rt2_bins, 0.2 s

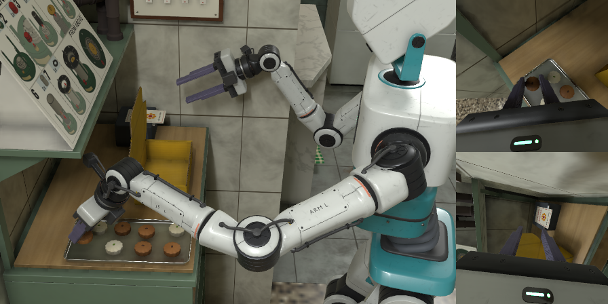R 642 -186 191, 88 23 -42, -41 -11 -91, 51. L 711 331 69, 54 -14 -83, -25 -97 0, 39. Base. Camera 133 1212 964, 22 -81 -55, -96 -28 3

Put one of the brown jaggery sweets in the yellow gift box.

0 128 128 128 128 128 128 152 112 104 142 128 128 128 188 128 128 128
